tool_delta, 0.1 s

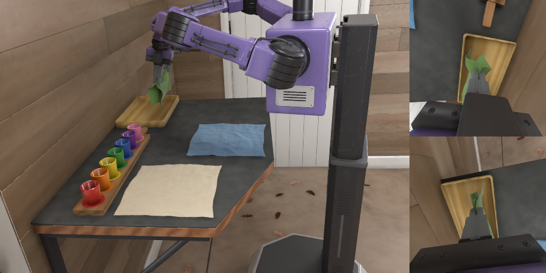R -190 368 1515, -23 97 3, 96 23 -12, 3. L -213 368 1336, -24 97 3, -96 -24 12, 2. Base. Camera 540, -3 42 91, 100 8 0

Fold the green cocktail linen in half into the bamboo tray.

R499459510509500500501 L503541512492500500501 B500500500
